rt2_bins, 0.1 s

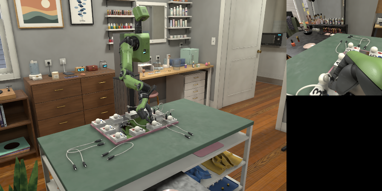R 630 -595 893, 59 1 -81, 2 -100 1, 0, tips 16 36 124, 16 57 125, 7 45 63, -11 43 55. Base. Camera 1378 -1555 1415, -61 74 -29, 77 63 -2

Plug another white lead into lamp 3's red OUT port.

0 128 128 127 128 128 128 254 128 128 128 128 128 128 128 128 128 128 128 128 128 128 128
